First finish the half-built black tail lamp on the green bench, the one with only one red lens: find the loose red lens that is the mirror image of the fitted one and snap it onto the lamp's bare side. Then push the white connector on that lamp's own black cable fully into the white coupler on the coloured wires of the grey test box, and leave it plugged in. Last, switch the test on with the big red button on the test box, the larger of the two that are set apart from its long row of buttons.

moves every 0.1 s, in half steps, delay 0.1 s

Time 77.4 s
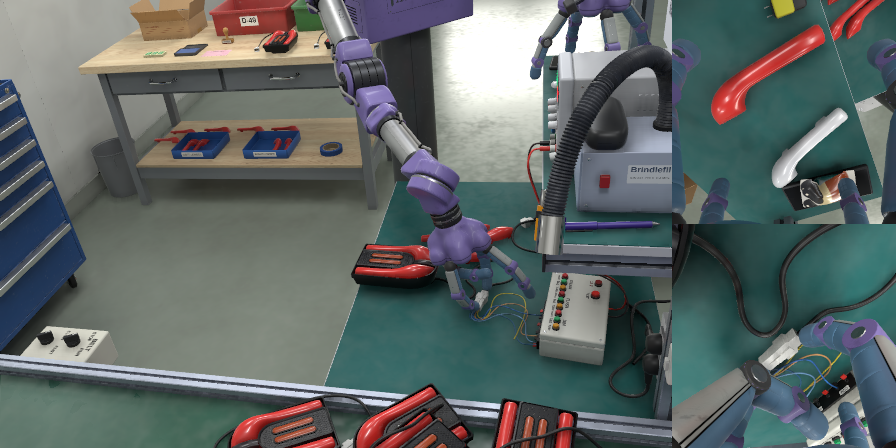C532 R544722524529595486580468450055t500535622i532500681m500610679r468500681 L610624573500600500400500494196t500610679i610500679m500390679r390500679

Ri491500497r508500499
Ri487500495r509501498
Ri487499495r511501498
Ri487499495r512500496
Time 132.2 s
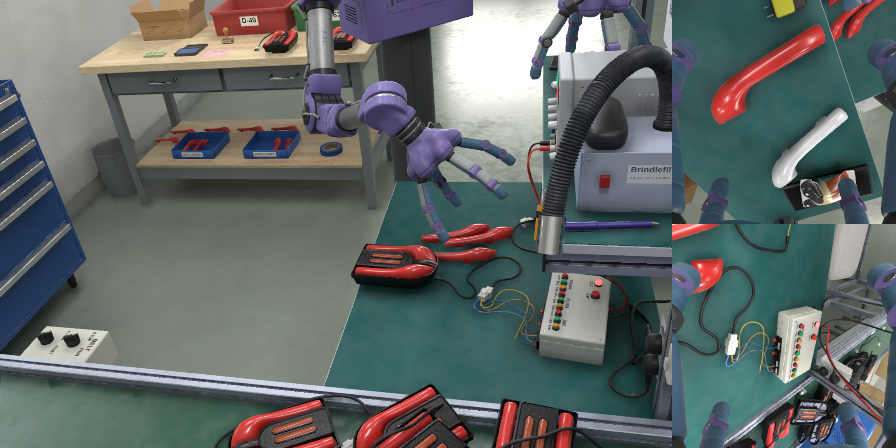C532 R548680551562574475529448420195t500390679i610500679m500610679r390500679 L610624573500600500400500494196t500610679i610500679m500390679r390500679

hold
hold
hold
hold
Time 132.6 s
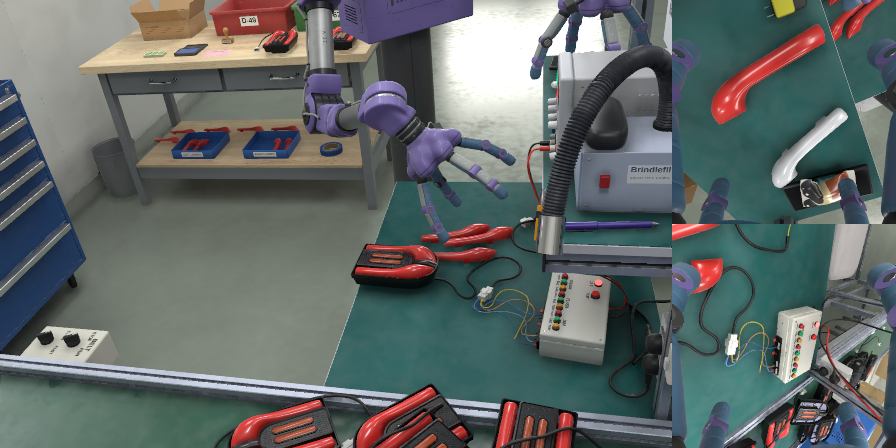C532 R548680551562574475529448420195t500390679i610500679m500610679r390500679 L610624573500600500400500494196t500610679i610500679m500390679r390500679

hold
hold
hold
hold
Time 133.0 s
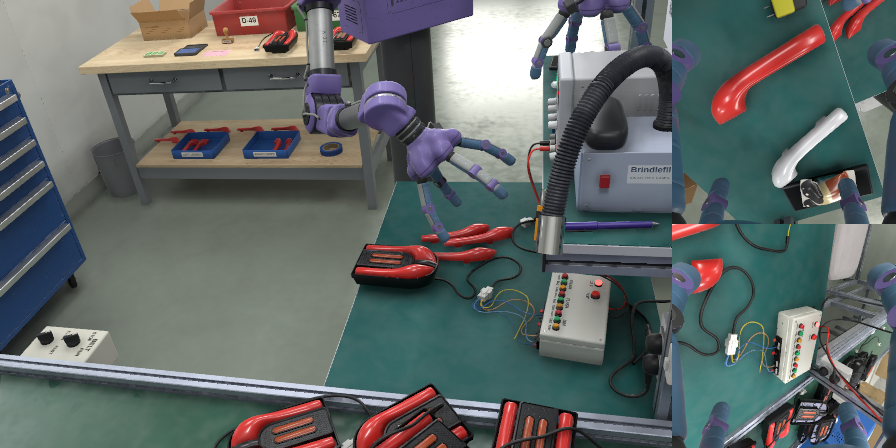C532 R548680551562574475529448420195t500390679i610500679m500610679r390500679 L610624573500600500400500494196t500610679i610500679m500390679r390500679

done
